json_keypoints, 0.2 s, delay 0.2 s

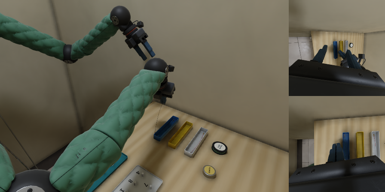R 874 -121 148, 35 34 -87, 70 -72 0, 1. L 852 23 315, 52 -28 -80, 26 -85 46, 60. Camera 565 -740 566, 29 82 -50, 94 -33 0
{"right": {"points": [832.8, -162.1, 253.4, 866.9, -113.8, 148.4, 881.8, -129.1, 148.4]}, "left": {"points": [789.6, 57.0, 411.3, 862.5, -10.7, 333.2, 842.0, 57.3, 296.2]}}

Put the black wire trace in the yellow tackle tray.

{"right": {"points": [887.2, -207.9, 271.3, 928.8, -165.9, 166.5, 940.5, -182.1, 166.5]}, "left": {"points": [789.8, 57.0, 411.1, 862.7, -10.9, 333.1, 842.3, 57.1, 296.0]}}
